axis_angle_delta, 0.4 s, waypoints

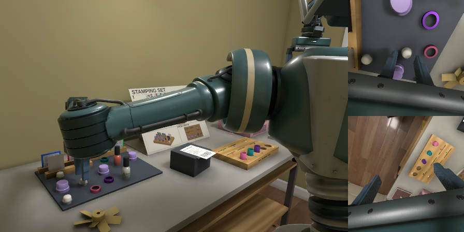R 411 -69 379, 0 0 -100, 0 100 0, 110. L 167 644 50, 1 0 -100, -64 -77 -1, 35. Base. Camera -482 317 414, 97 8 -24, 9 -99 5

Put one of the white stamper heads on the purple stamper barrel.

right position: 0.0 0.0 0.0
left position: 0.0 -0.2 -1.8; rotation: -0.88 -0.42 0.20 0.5
base: 0.0 0.0 0.0
